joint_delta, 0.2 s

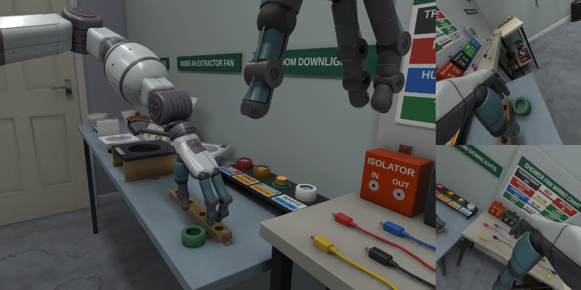R joints 41 109 9 132 91 -65 48, 551 -370 356, 0 0 -100, 100 0 0, 119, tips 21 -14 152, 30 130 154, 6 130 155. L joints 138 39 -124 119 89 -25 2, 607 -9 66, 2 -2 -100, -25 97 -2, 74, tips 21 -11 153, 30 -105 154, 6 -105 155. Torso joints 384. Base. Camera 332 -561 379, 49 83 -25, 86 -50 1

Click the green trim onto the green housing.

R500500500500500500500500t500500500 L477493526495585481369501t500500500i500500500m500500500 B500500500
